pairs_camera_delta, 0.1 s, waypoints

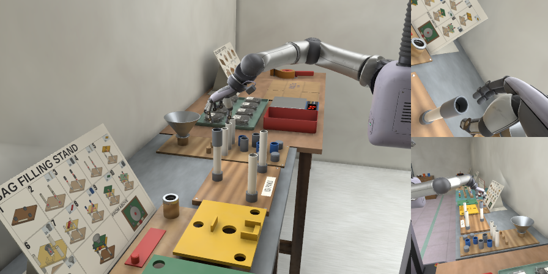R 43 -55 1219, -1 92 39, -100 -4 8, 36, tips 12 13 105, 20 62 105, 5 61 106, -8 36 47. Base. Camera 617, -1 -93 -37

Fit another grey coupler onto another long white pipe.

position x=+40 y=-36 z=+61 rotation rx=-0.2 ry=-10.3 rz=-4.3 grip=+15 thumb thumb_x=+0 thumb_y=-7 thumb_z=+0 index index_x=+0 index_y=+9 index_z=+0 middle middle_x=+0 middle_y=+10 middle_z=+0 ring ring_x=+0 ring_y=-2 ring_z=+7 | base forward=+0 left=+0 turn_left=+0.0
